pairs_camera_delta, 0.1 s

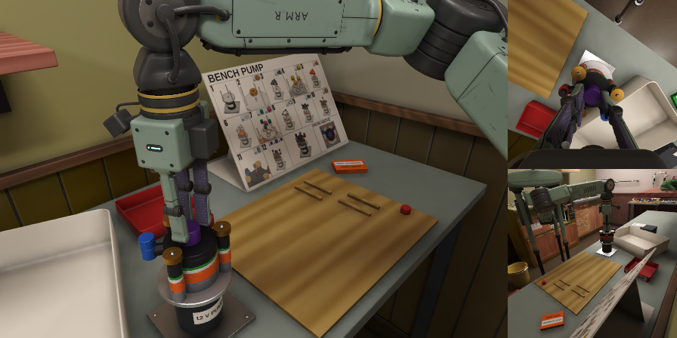R -86 65 450, 2 88 47, -30 46 -84, 27. Base. Camera 1237, -2 -88 -47

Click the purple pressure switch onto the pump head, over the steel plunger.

position x=-1 y=-3 z=-1 rotation rx=+0.0 ry=+0.0 rz=-0.1 grip=+10 | base forward=+0 left=+0 turn_left=+0.0
